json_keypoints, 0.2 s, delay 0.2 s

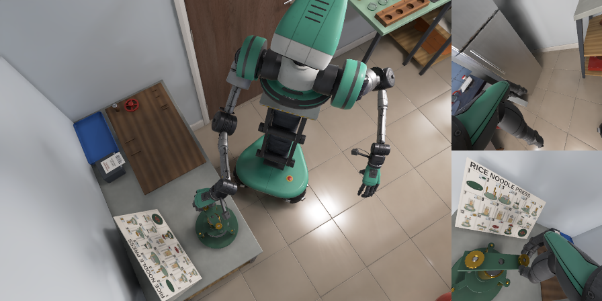R 616 -203 281, 0 0 -100, 48 -88 0, 20, tips 14 29 125, 24 64 125, 7 64 125, -9 41 57, -21 41 51. L 226 442 120, -1 -1 -100, -98 -18 2, 96, tips 15 12 123, 21 -101 126, 4 -106 126, -13 -107 122, -28 -104 102. Base. Camera 837 48 1609, -35 -18 -92, -35 94 -5
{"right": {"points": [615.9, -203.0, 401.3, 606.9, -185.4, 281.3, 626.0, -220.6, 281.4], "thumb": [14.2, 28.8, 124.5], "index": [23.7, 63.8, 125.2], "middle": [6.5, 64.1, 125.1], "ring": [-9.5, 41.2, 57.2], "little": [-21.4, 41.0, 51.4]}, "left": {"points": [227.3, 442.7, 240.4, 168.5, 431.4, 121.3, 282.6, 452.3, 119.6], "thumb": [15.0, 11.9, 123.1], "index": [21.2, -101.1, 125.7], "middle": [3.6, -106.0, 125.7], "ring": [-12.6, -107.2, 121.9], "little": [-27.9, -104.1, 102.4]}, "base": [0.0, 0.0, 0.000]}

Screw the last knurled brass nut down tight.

{"right": {"points": [617.0, -203.0, 402.5, 604.3, -186.5, 282.3, 629.2, -222.1, 282.7], "thumb": [14.0, 26.6, 124.7], "index": [23.9, 66.4, 125.2], "middle": [6.6, 65.1, 125.3], "ring": [-9.6, 40.9, 57.3], "little": [-21.1, 41.1, 51.2]}, "left": {"points": [227.2, 441.9, 240.8, 168.5, 430.7, 121.6, 282.6, 451.6, 119.9], "thumb": [15.0, 12.0, 123.5], "index": [21.3, -104.9, 124.7], "middle": [3.7, -106.2, 125.7], "little": [-27.8, -104.4, 102.5]}, "base": [-0.1, -0.1, 0.000]}
